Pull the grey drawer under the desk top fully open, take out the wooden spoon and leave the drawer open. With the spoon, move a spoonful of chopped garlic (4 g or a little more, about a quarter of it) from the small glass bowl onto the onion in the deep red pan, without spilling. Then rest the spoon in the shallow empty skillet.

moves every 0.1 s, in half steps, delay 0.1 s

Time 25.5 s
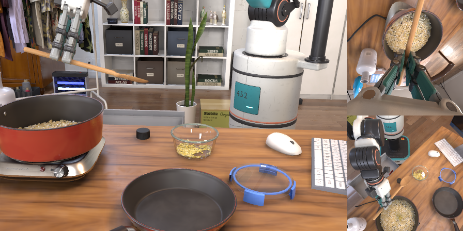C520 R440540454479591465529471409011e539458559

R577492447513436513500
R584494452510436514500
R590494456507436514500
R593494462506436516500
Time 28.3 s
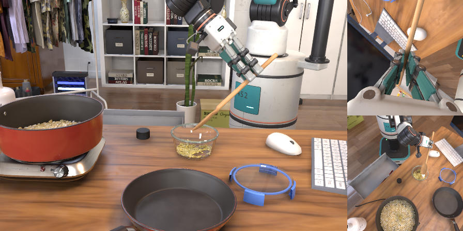C520 R551552471569569478488541590011e561441563

R497500501
R493518496502500497500
R487538491503500492500
R484546487504500491500
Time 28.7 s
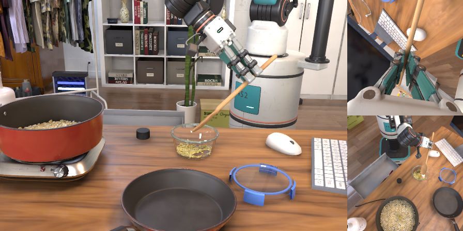C520 R550556470570568478489540591011e558445559

R487544487504502493500
R494534487499506497500
R501524487496512500500
R506514480492526502500
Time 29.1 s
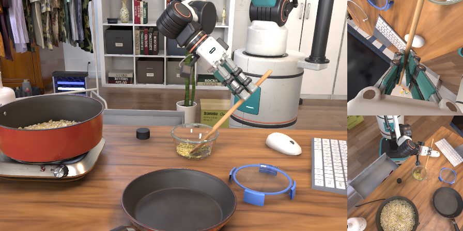C520 R548565467572565477493540591011e554451554

R508510472488538504500
R509510468485544505500
R506512468484546506500
R504512472484546506500
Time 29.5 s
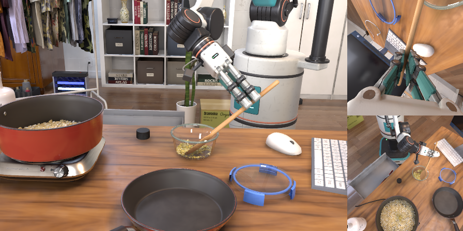C520 R550568460560564452517548586011e557447556

R501510472486546507500
R499510468490546508500
R497510465495548508500
R492508464497548508500
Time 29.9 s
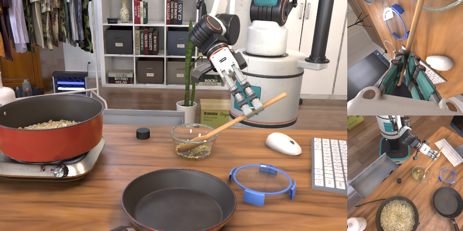C520 R550571453535562430541557571011e563445555

R489504465498548506500
R488502466500550504500
R486500467498550503500
R482498465497548505500
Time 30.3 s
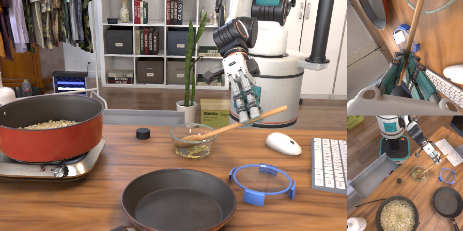C520 R547573444504563422561560552011e570445551

R477498459495548504500
R470496457496550502500
R467496459498550503500
R464494463497550505500
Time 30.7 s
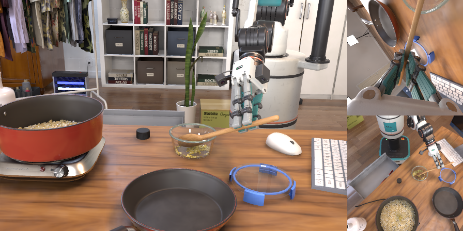C520 R542574436479561424573562529011e575447547

R462496466497548505500
R462496471497548505500
R465494477497548505500
R486486489493536500500
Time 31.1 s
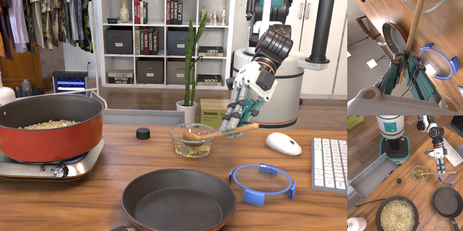C520 R534574429451559435577564501011e581452541

R509480504489518498500
R531474525486490496500
R542472542485468493500
R541472550488458490500
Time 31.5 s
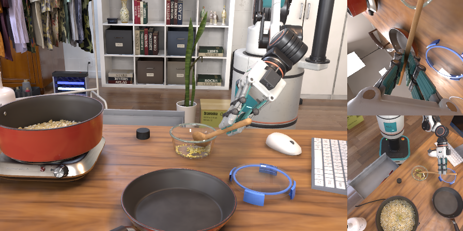C520 R537570430447554435577562489011e583449543

R535472553492454490500
R526472552497456491500
R520474551500456493500
R519480548504456493500
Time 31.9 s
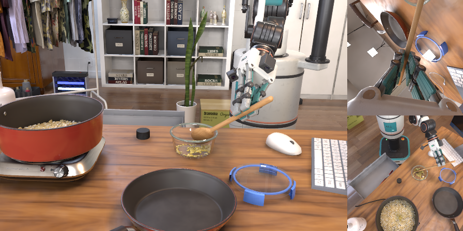C520 R543565439472553420581557509011e579443551

R518484545508454495500
R521492542512452500500
R523500541514452504500
R523508531520458506500
